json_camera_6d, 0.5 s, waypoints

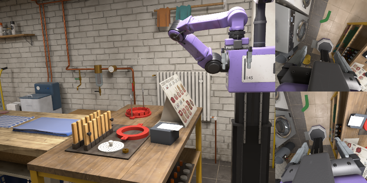R 440 -113 1109, 6 98 19, -97 1 24, 94. L 768 -150 868, 6 98 19, -97 1 24, 94. Base. Camera 494, -6 -98 -19
{"right": {"position": [0.440, -0.113, 1.109], "rotation": [-0.230, 0.196, -0.953, -0.971, 0.013, 0.237], "gripper": 0.094}, "left": {"position": [0.768, -0.150, 0.868], "rotation": [-0.231, 0.196, -0.953, -0.971, 0.011, 0.237], "gripper": 0.094}, "base": [0.000, 0.000, 0.000]}

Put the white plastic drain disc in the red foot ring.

{"right": {"position": [0.441, -0.114, 1.109], "rotation": [-0.230, 0.195, -0.953, -0.971, 0.013, 0.237], "gripper": 0.094}, "left": {"position": [0.769, -0.151, 0.870], "rotation": [-0.230, 0.195, -0.953, -0.971, 0.011, 0.237], "gripper": 0.094}, "base": [0.067, 0.001, 0.018]}
